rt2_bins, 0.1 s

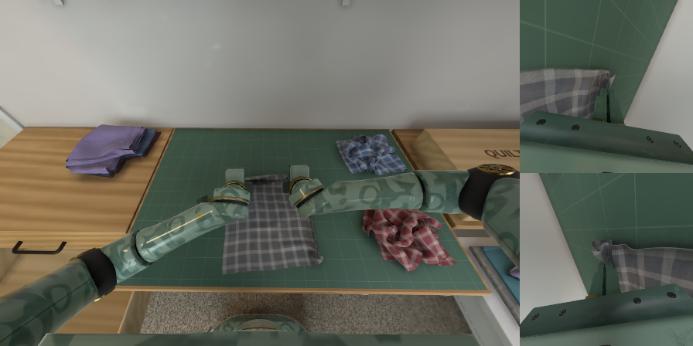R 536 -102 824, 77 3 -64, -64 -4 -77, 2. L 523 67 824, 77 2 -64, 64 3 77, 2. Base. Head 0 52. Camera 159 0 1323, 62 0 -78, 0 -100 0

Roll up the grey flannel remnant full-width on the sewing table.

0 125 128 129 128 125 128 245 125 128 129 128 125 128 245 128 128 128 128 128
